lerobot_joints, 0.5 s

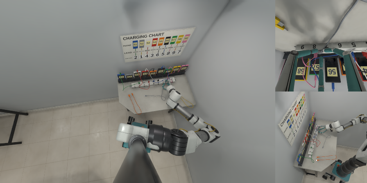R joints 22 58 -56 124 7 -54 0, 585 -203 54, 72 18 -67, 12 92 37, 27, tips 0 -19 200, 17 10 199, -17 10 199. Torso joints 428. Base. Camera 36 1 1077, 35 8 -93, 20 -98 -1
{"j1.pos": 21.6, "j2.pos": 57.7, "j3.pos": -56.1, "j4.pos": 124.5, "j5.pos": 7.4, "j6.pos": -53.6, "j7.pos": -0.5, "grip.pos": 15, "thumb_x.pos": 0.0, "thumb_y.pos": -19.5, "thumb_z.pos": 199.7, "index_x.pos": 17.4, "index_y.pos": 9.6, "index_z.pos": 199.1, "middle_x.pos": -17.2, "middle_y.pos": 10.0, "middle_z.pos": 199.2, "t1.pos": 428.0, "forward.pos": 0.0, "left.pos": 0.0, "turn_left.pos": 0.0}

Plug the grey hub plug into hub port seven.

{"j1.pos": 15.1, "j2.pos": 48.9, "j3.pos": -54.8, "j4.pos": 122.7, "j5.pos": -11.0, "j6.pos": -63.4, "j7.pos": 10.6, "grip.pos": 0, "thumb_x.pos": 0.0, "thumb_y.pos": -3.4, "thumb_z.pos": 195.6, "index_x.pos": 0.8, "index_y.pos": 0.7, "index_z.pos": 194.1, "middle_x.pos": -0.4, "middle_y.pos": 0.0, "middle_z.pos": 194.2, "t1.pos": 428.0, "forward.pos": 0.0, "left.pos": 0.1, "turn_left.pos": 0.0}
